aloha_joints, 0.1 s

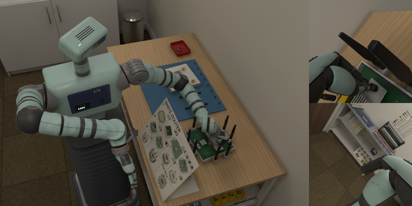R joints 124 32 -101 99 -120 77 -105, 477 43 348, 0 0 -100, 100 0 0, 81, tips 13 -10 103, 18 89 104, 3 90 105. L joints -5 57 1 96 50 -96 111, 348 598 63, 0 -1 -100, -25 -97 1, 0, tips 12 -34 105, 15 -42 105, 5 -36 57. Torso joints 321. Base. Camera 1029 -122 1405, -61 28 -74, 40 92 2
[-0.090, 1.001, 0.026, 1.674, 0.868, -1.673, 1.945, 0.00, 0.012, -0.034, 0.105, 0.015, -0.042, 0.105, 0.005, -0.036, 0.057, 2.162, 0.567, -1.765, 1.729, -2.095, 1.343, -1.836, 1.00, 0.013, -0.010, 0.103, 0.018, 0.089, 0.104, 0.003, 0.090, 0.105, 0.321, 0.000, 0.000, 0.000]

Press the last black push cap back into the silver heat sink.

[-0.087, 1.004, 0.029, 1.676, 0.875, -1.682, 1.946, 0.01, 0.014, -0.049, 0.100, 0.016, -0.029, 0.100, 0.005, -0.037, 0.056, 2.161, 0.568, -1.765, 1.729, -2.096, 1.342, -1.836, 1.00, 0.013, -0.010, 0.103, 0.018, 0.089, 0.104, 0.003, 0.090, 0.105, 0.321, 0.000, 0.000, 0.000]
